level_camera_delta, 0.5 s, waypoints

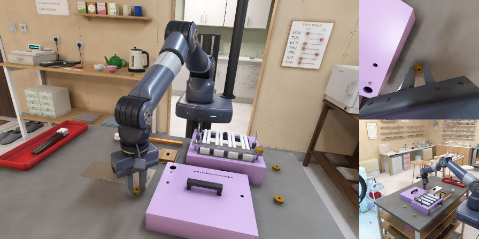R -94 395 432, 0 100 1, -82 0 -57, 23. Base. Camera 1290, 2 39 92, 100 -6 0

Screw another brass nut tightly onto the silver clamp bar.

R550430540500435500496 B500500500
